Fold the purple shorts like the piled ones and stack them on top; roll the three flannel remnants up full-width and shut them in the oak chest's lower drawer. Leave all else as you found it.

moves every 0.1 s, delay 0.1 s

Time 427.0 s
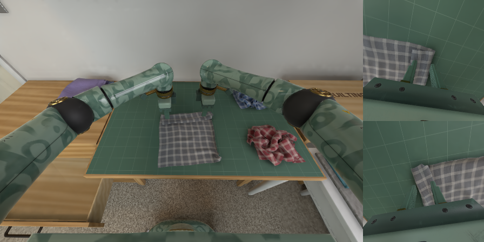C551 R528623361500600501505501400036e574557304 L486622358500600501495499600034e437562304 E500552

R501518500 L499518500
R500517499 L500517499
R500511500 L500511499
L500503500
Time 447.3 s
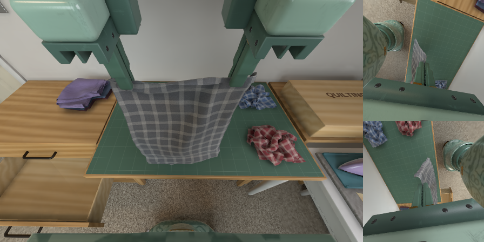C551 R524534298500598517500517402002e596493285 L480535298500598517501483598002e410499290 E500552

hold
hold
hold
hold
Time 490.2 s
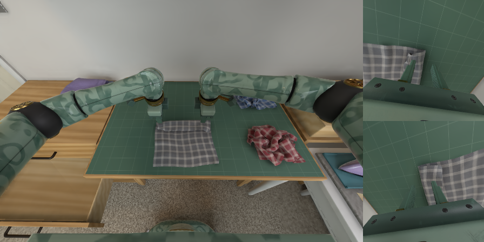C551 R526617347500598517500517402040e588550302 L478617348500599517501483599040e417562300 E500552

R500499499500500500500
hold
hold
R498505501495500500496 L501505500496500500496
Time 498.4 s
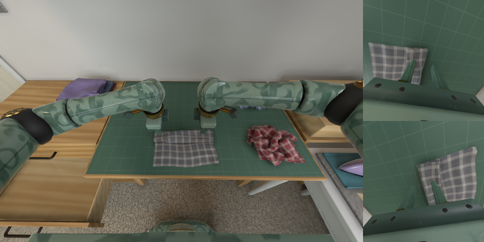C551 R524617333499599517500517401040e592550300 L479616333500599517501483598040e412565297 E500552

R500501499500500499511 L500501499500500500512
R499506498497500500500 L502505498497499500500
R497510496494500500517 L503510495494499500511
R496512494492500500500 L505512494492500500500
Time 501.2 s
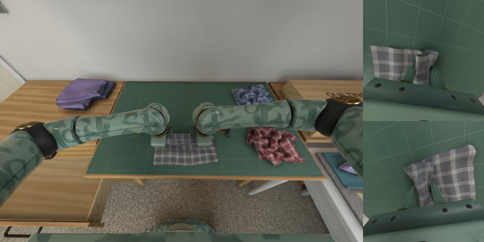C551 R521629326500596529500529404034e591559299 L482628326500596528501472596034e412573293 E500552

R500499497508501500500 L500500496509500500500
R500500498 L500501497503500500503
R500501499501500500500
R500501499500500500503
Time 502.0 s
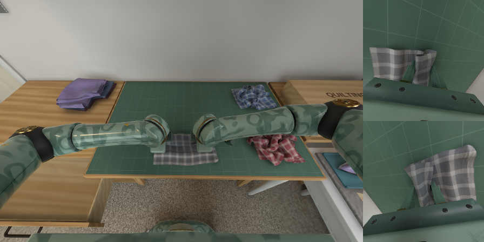C551 R521628325500591541499541409036e592560298 L482627325500591541501459591036e411575291 E500552

R500492503491499500519 L500493502491500500519
R500489505489500500500 L500488505489500500500
R499487503489500500504 L500487503489500500522
R499486494489500500500 L499486494489500500500
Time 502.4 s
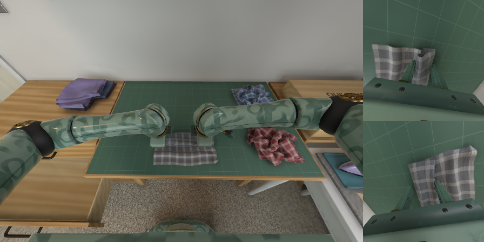C551 R521625326500596529500529404059e592557299 L482624326500596529501471596054e412572293 E500552

R499485485488500500503 L499486484489500500504
R500485479488500500500 L499485480488500500500
R500485479489500500500 L500486480488500500500
R500491487493500500500 L500491487
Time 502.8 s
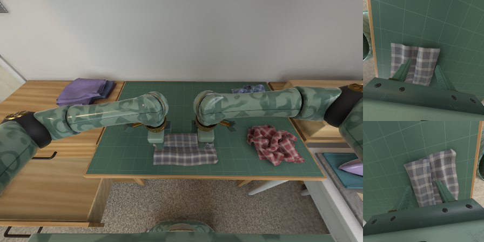C551 R521619320500599513500513401062e592551300 L482618321500599513501487599063e412567296 E500552

L500496495497500500500
hold
hold
R507500491498500500500 L499501491499500500500
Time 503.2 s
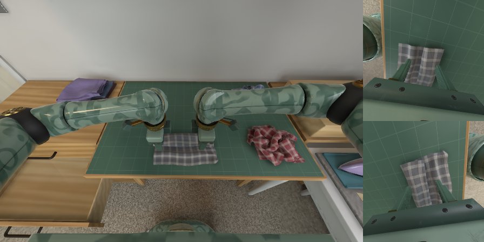C551 R521617318500600509500509400062e592550301 L482617318500600508501492600063e412564297 E500552

R514501482497500500500 L497502482497500500500
R518502478496500500500 L496502478496500500500
R518502478496500500503 L496501479496500500500e495503496
R517502479496500500500 L496502479496500500500
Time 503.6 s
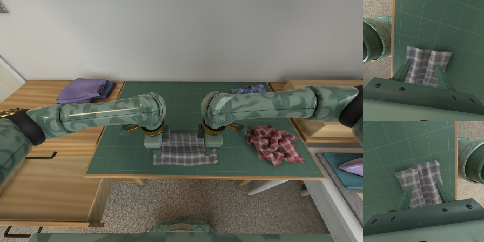C551 R527618311500600505500505400062e597550299 L481617312500600505501495600063e410564296 E500552

R516502481496500500500 L496502480496499501500
R510501488 L497501487
R504500495 L499500495499500500500
hold
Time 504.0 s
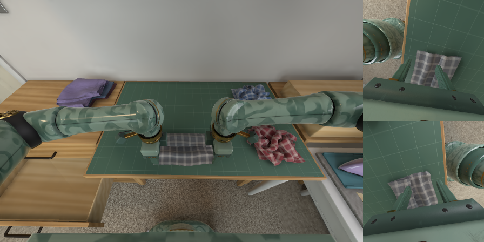C551 R532618305499600500500500400065e603550295 L480618305500600501500499600063e408565295 E500552

hold
hold
hold
R500507499500500500496 L499507499
R500515499501500500493 L498515499501500500496
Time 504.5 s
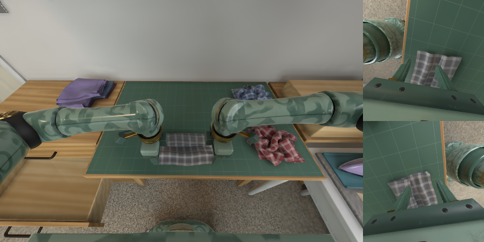C551 R532618305500600500500500400065e603550295 L480618305500600500500500600063e408565295 E500552

R500520499 L497519499
R499519499 L497518498501500500500
R499515499 L498515498
R500512499 L499512499
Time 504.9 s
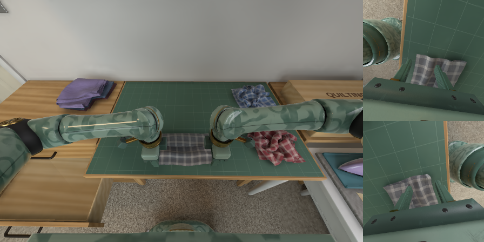C551 R532626304500600501500501400058e603555294 L479625305500600501500499600059e407570292 E500552

R500511499 L500511500
R500510499 L500510500
R500506499
hold
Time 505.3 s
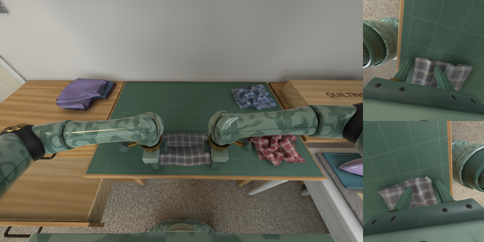C551 R532631304500600501500501400058e602558294 L478630305500600501500499600059e407573291 E500552

L500502500
hold
R500501500500500500494 L500501500500500500493
R500501502 L500501501
R500501503500500500493 L500502503500500500487
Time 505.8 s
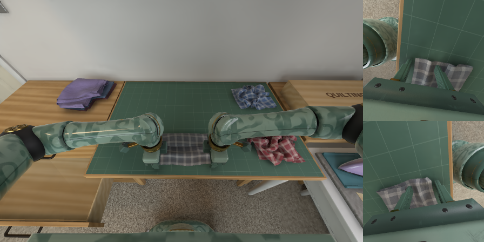C551 R532631304499600501500501400053e602558294 L478630305500600502500498600058e407573291 E500552

R500501504 L500502504
R500501504500500500491 L500502504499500500492
R501501505 L500502505
R501501504500500500496 L500502504500500500495
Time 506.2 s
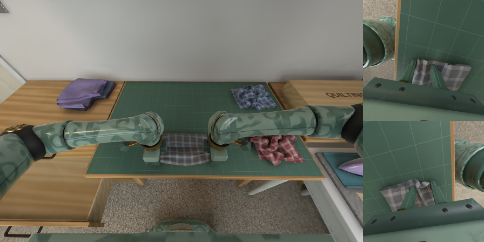C551 R532631306500600502500502400036e602558294 L478630306500600502501498600037e407573291 E500552

R501501505 L500502505
R500501505500500500493 L500502504500500500494
R500501505 L500502505
R500501504500500500494 L500502504500500500494
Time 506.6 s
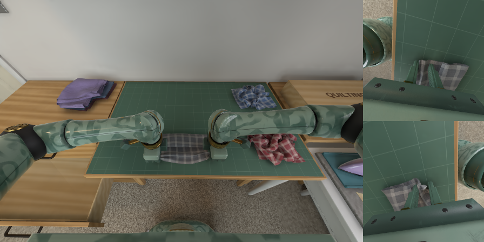C551 R532631307499600502500502400025e602558294 L478630308500600502501498600025e408573291 E500552

R501501505 L500502505
R501501504500501500495 L500502504500500500494
R501501505 L500502505
R500501504500500499495 L500502504500500500497
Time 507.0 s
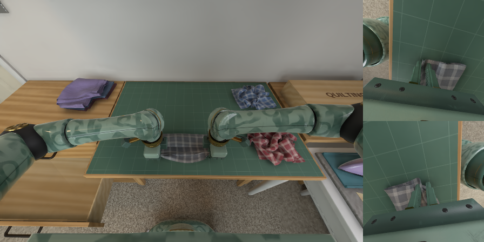C551 R532631309499600502500502400013e602558294 L478630309500600502501498600012e408573292 E500552

R500502505 L500502505
R500502504 L500503504
L500503504
hold
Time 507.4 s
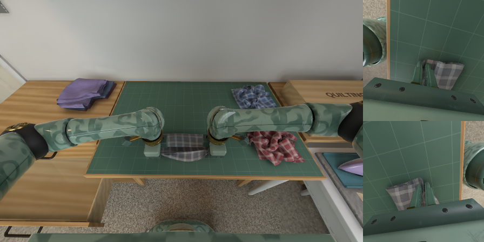C551 R532631310500600502500502400009e601558295 L479630311500600502501498600007e408572292 E500552

R501502502 L500503502500500500495
hold
hold
hold
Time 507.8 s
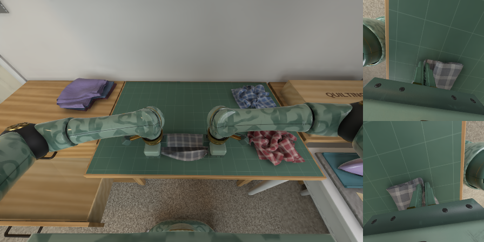C551 R532631311500600502500502400009e601558295 L478630311500600502501498600003e408572292 E500552

hold
hold
hold
hold
hold
hold
hold
R500502501500500500500
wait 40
R501501501 L500502501
hold
R500500501 L500501500
R500498501 L500499500
R500492500 L500492500
R500484498501500500500 L500484499501500500500e498494502
R500479497502500500500 L500480497
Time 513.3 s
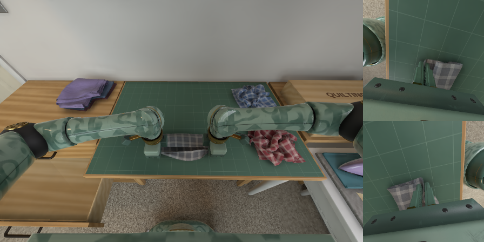C551 R532630310500600501500501400008e601557294 L478629311500600502501498600003e408571292 E500552

R500478497 L500479497501500500500
R500479498501500500495 L500480498
R500480498501500500500 L500480498501500500500
R500480498501500500500 L500479497
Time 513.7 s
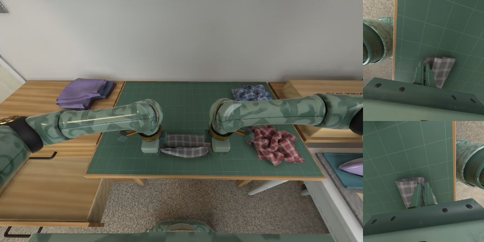C551 R532621310500600504500504400005e602551295 L479621310500600504501496600003e407567294 E500552

R500481498 L499480498501500500500
R500488498 L500488499
R500495499 L500496499
R500499499500500500500
